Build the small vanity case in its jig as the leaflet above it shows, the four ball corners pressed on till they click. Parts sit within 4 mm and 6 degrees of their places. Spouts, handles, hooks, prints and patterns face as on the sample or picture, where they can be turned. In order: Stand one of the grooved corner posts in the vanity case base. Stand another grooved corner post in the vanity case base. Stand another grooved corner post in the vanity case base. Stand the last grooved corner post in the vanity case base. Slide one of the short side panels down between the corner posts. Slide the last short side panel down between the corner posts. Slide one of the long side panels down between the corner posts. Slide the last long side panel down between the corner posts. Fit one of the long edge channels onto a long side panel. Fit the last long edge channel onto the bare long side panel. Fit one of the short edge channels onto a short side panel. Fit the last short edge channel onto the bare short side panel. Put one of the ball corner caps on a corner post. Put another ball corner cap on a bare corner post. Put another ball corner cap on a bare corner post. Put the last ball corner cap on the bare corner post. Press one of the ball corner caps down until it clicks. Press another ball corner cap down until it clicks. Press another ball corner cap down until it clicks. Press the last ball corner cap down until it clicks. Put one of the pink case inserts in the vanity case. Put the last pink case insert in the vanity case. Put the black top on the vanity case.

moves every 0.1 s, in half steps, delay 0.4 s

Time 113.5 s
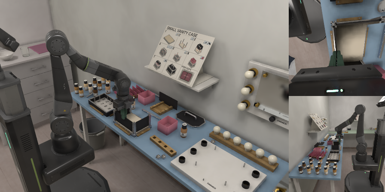C530 R472706547500600501573499568002e399592536

R497498500
hold
hold
hold
R500480500
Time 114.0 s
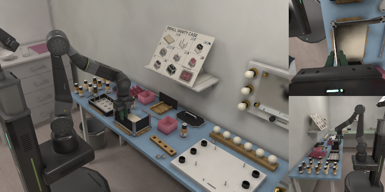C530 R472707547500600500573500568018e400592536

R502458501
R510444514
R521444526497500498500
R532460534485502487500
R544480538473502476500
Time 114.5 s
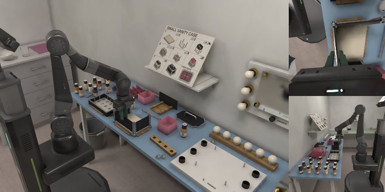C530 R472706547500600500573500568018e399592536

R557492552464502468500
R567494564459502461500
R573494573457502460500
R575494574459502461500
